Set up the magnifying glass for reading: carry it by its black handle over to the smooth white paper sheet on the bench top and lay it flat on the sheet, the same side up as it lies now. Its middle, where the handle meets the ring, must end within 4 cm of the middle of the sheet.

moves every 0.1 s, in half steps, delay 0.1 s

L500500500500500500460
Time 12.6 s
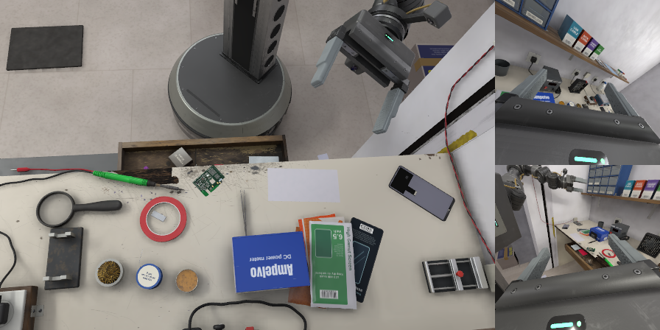C569 R419639399585507448452470418110e357662494 L542611311456507410416460538110e628589405

L484496499500502500460
L459492498500506500460
L429504493499516498500
L404524488497524495462
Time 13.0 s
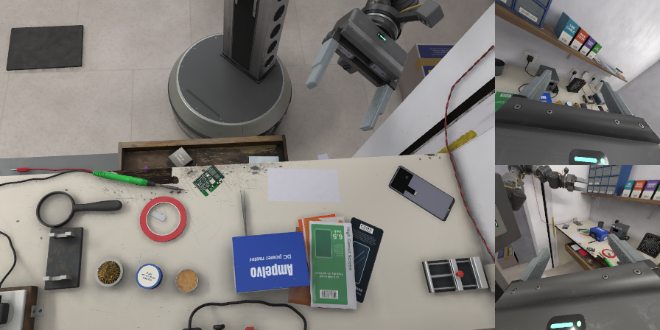C569 R419639399585507448452470418110e357662494 L535611311452507413418461542080e625588399

L394546486496530491500
L397558487497534490500
L401562489496536488500
L403564490494536487500
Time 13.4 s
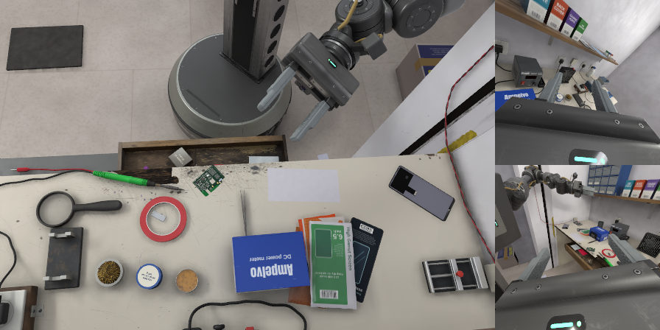C569 R420639398585507448452470418110e357662494 L513622308433510426428468561056e622604375

L408566490495536485500
L412566490494536483500
L418568492494536479500
L419568491496534478500
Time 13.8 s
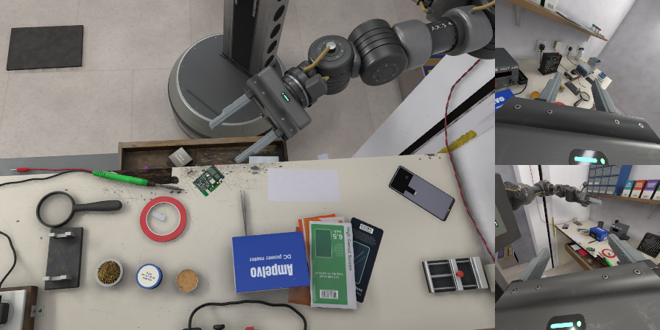C569 R419639399585507448452470418110e357662494 L494636306418516445443479579056e613626358

L423566489496530475500
L421568490496528475500
L422568492497528472500
L423568494498526470500
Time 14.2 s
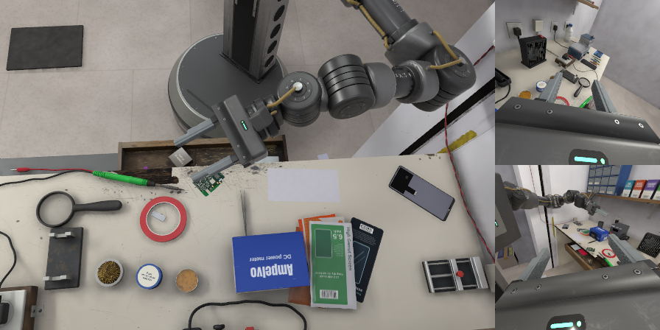C569 R419639399585507448452470418110e357662494 L478651303412530463458490590056e596648345

L427566492498524470500
L427570492500524469500
L424574491501524466500
L426574490501522466500
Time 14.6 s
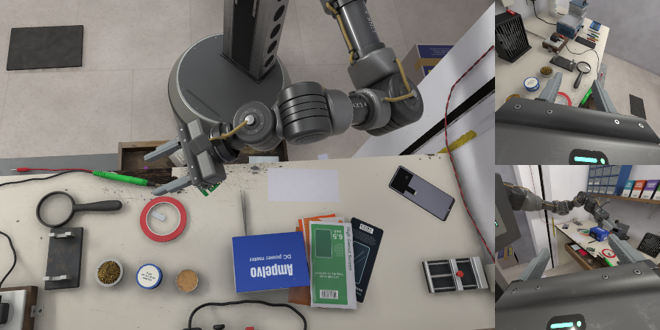C569 R419639399585507448452470418110e357662494 L462665302416550479474498597056e574654336

L425578493504520467500
L427582492504518467500
L434580493504516471500
L446574496502512477500
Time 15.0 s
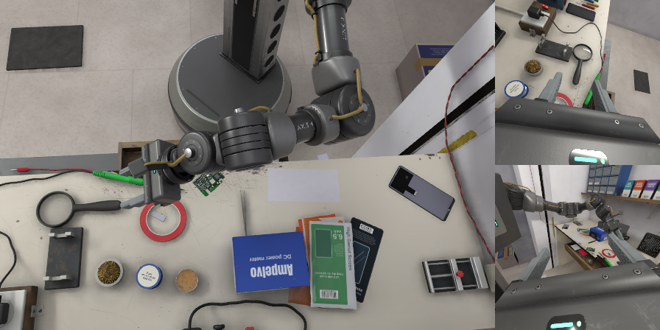C569 R419639399585507448452470418110e357662494 L447682300427568491489500599056e549653331

L463558498503508483500
L479540497502504490500
L488524499500500496500
L494514501
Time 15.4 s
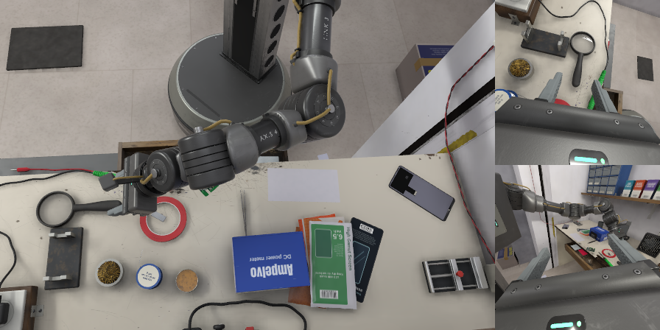C569 R419639399585507448452470418110e357662494 L441692300433574495493500600056e539653331

L497508499
L499502498500500500500
hold
hold
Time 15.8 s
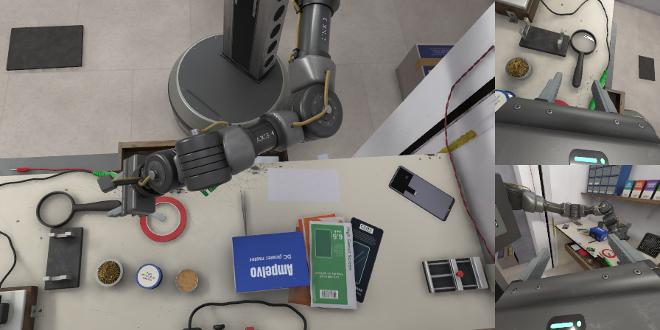C569 R419639399585507448452470418110e357662494 L441692299433574495493500600056e539653331

L498504501
L488532504
L477562507
L470576506
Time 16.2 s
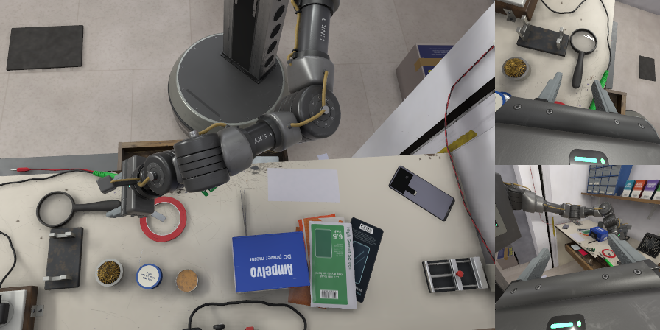C569 R419639399585507448452470418110e357662494 L438699300433574495493500600056e537656332

L470570502
L479550502
L487532502
L491518500
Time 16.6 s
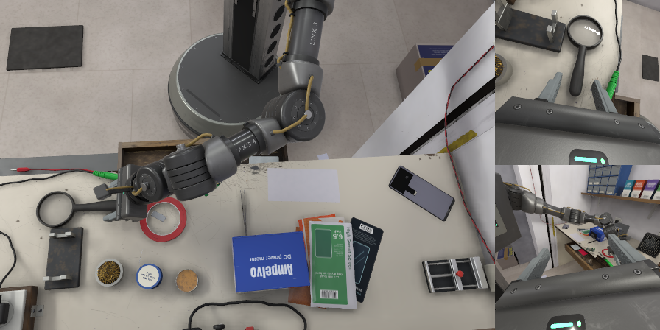C569 R419639399585507448452470418110e357662494 L433710301433574495493500600056e533661334

L493514499
hold
hold
L501500502
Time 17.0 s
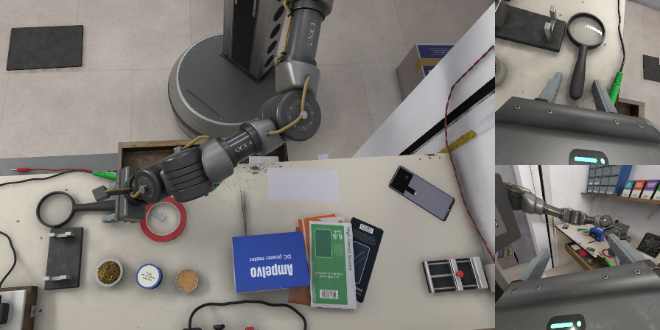C569 R419639399585507448452470418110e357662494 L432712300433574495493500600056e532662334

L501500502500500500460
L500500500500500500460
L500500500500500500460
L500500500500500500460
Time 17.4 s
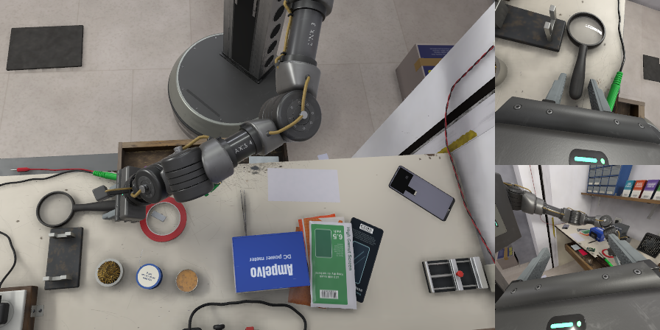C569 R419639399585507448452470418110e357662494 L432712301433574495493500600025e532662334

L500500500500500500472
hold
L500492500
L500480500
L502460499
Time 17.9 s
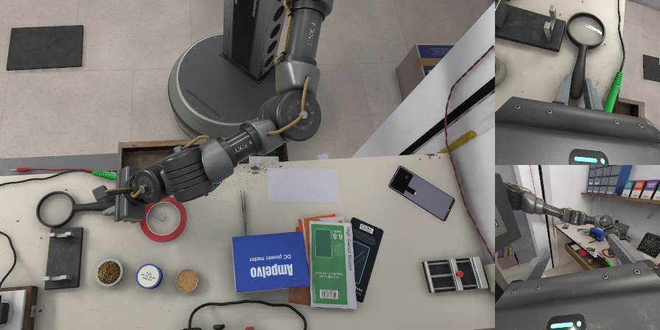C569 R419639399585507448452470418110e357662494 L432711301434575495493500600024e532661334

L505442502
L510434502
L514444502
L512462501
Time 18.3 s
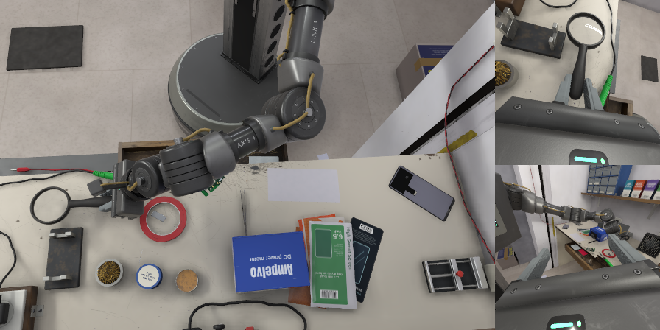C569 R419639399585507448452470418110e357662494 L434700301434575495492500600024e534655332

hold
hold
L500500500
hold
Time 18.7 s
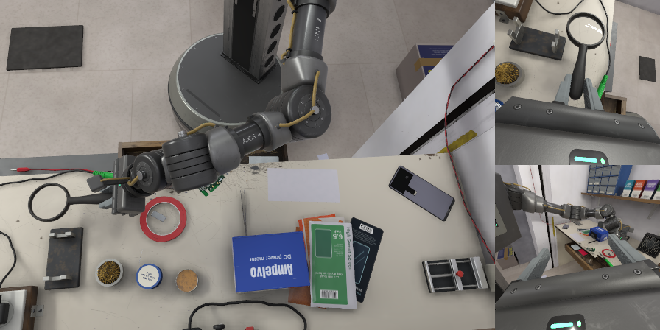C569 R419639399585507448452470418110e357662494 L435697301434575495493500600024e534655332

L514496502
L538492504
L568490506501502502500
L594490509501504502500
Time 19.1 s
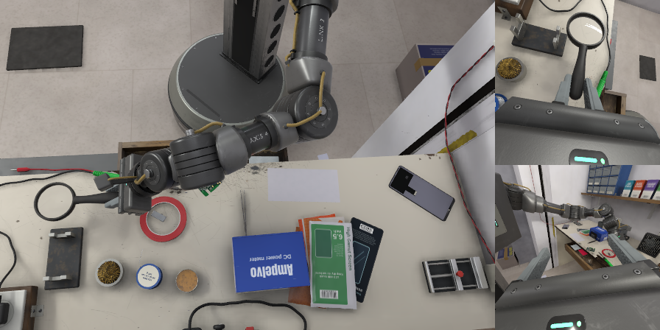C569 R419639399585507448452470418110e357662494 L442696302433574495493500600024e542655331

L610490510501506502500
L613492511500506500500
L613494511500506500500
L614498512500506500500
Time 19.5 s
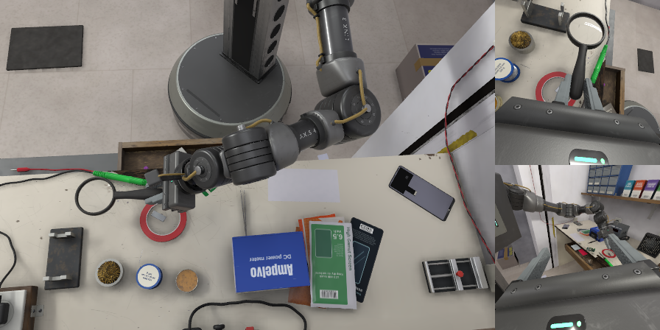C569 R419639399585507448452470418110e357662494 L465694304433574497497500600024e564655333

L614498512501506502500
L613498511501506502500
L615500512502508499500
L613500511500508500500
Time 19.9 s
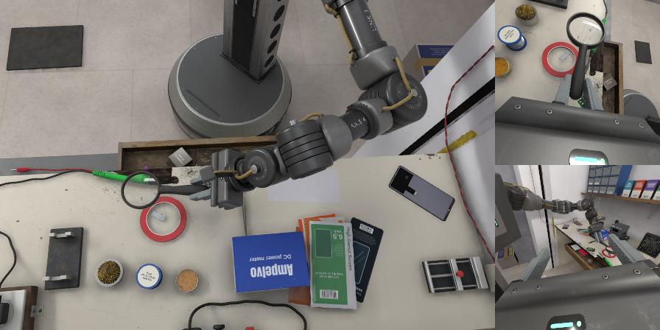C569 R419639399585507448452470418110e357662494 L489694306433574501501500600024e585650340

L613500511500506500500
L613500511500506500500
L613498511500506500500
L611500512500506500500
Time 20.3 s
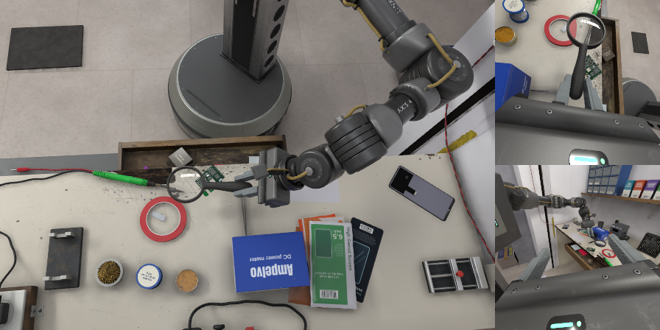C569 R419639399585507448452470418110e357662494 L513694308433574504506500600024e603641349

L613500511500506500500
L614500510
L613502511500504500500
L611506512500506500500
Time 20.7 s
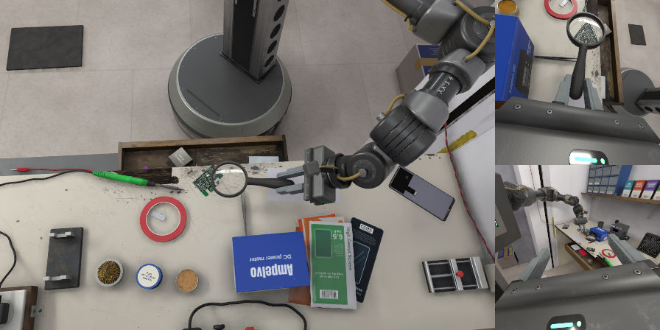C569 R419639399585507448452470418110e357662494 L539695311433574507510500599024e615626360

L610514510
L607526509
L591540508
L568554506
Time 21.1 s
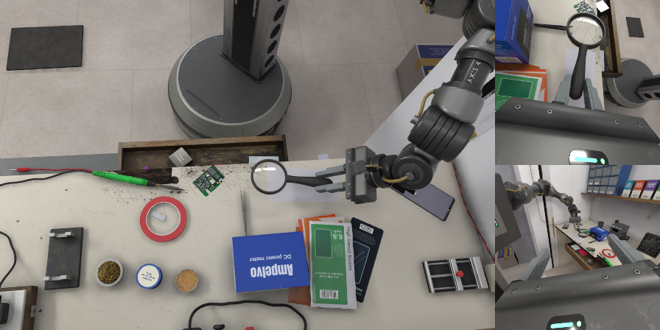C569 R419639399585507448452470418110e357662494 L558700312433574507511500599024e619617366

L540556504
L519546502
L507532501
L503520501
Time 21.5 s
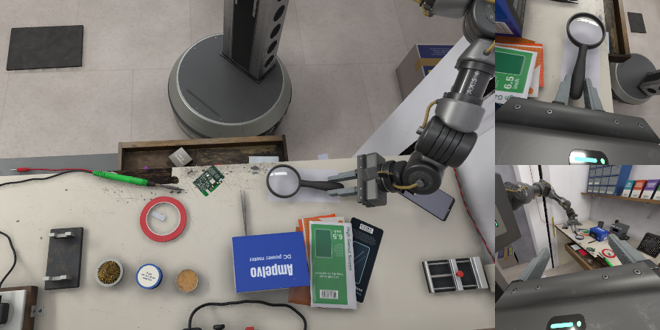C569 R419639399585507448452470418110e357662494 L564710313434574507511500599024e618620365

L501512502
L498510501
L498506501501502502500
hold
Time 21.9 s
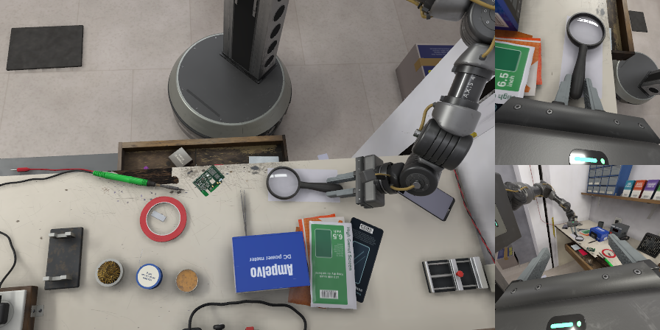C569 R419639399585507448452470418110e357662494 L564712313433574508512500599024e618622364

L500500500500500500500
hold
hold
L500500500500500500532
hold
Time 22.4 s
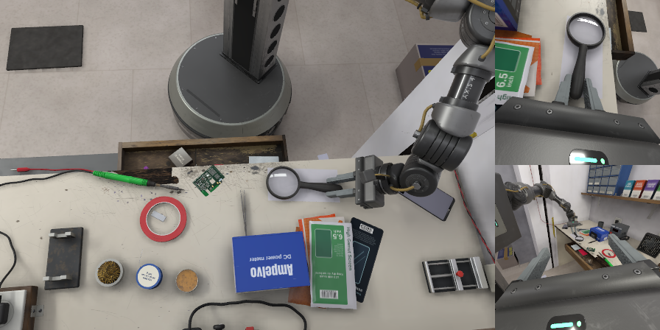C569 R419639399585507448452470418110e357662494 L564712313434574508512500599024e618622364

hold
hold
hold
hold
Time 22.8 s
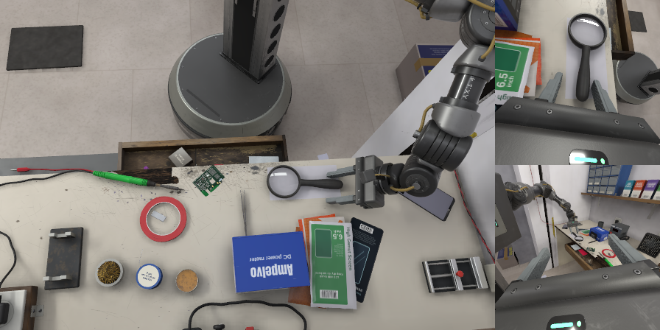C569 R419639399585507448452470418110e357662494 L564712313434574508512500599056e618622364

L502490499
L508470498
L521444498
L535422498
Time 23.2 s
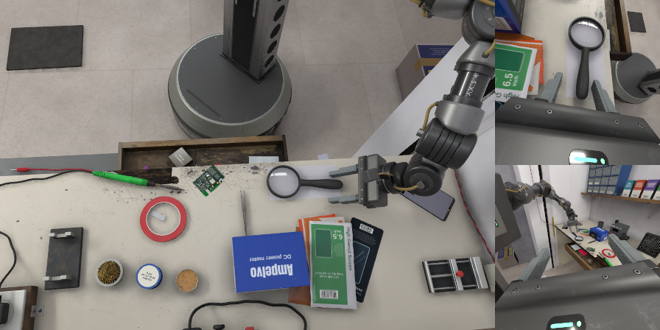C569 R419639399585507448452470418110e357662494 L566706313434574508512500599056e619618366

L541416497e507456523
L540426496e505464520
L530450496
L514478497
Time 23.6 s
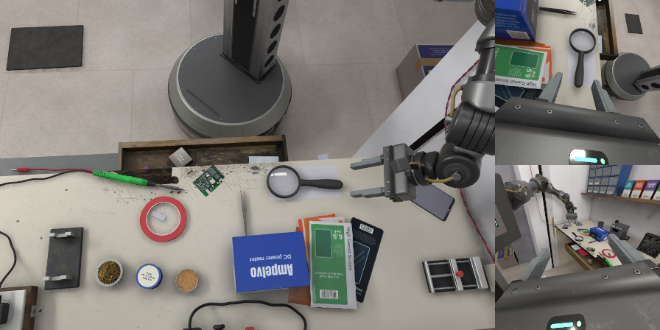C569 R419639399585507448452470418110e357662494 L574691312434574507512500599056e620610370

hold
L500500500
L500500500
hold
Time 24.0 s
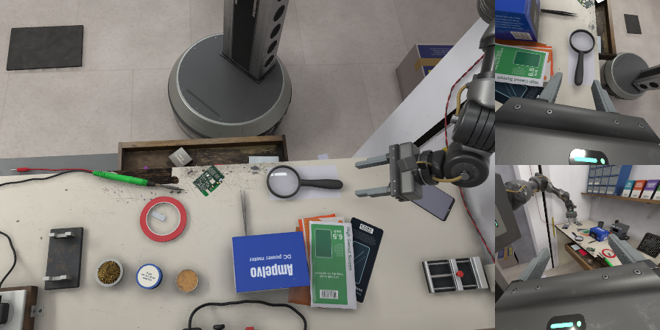C569 R419639399585507448452470418110e357662494 L574691312434574508512500599056e620610370

hold
hold
hold
hold
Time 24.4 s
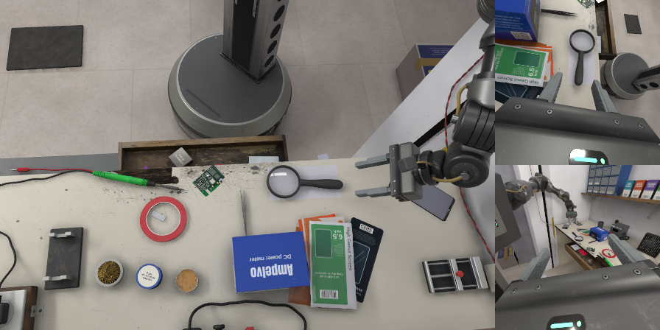C569 R419639399585507448452470418110e357662494 L574691312434574508512500599056e620610370

hold
hold
hold
hold
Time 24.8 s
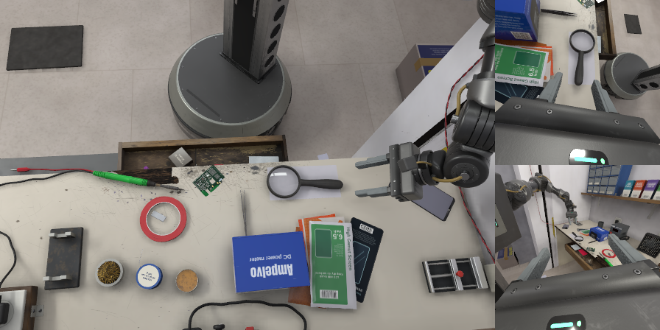C569 R419639399585507448452470418110e357662494 L574691312434574508512500599056e620610370

done
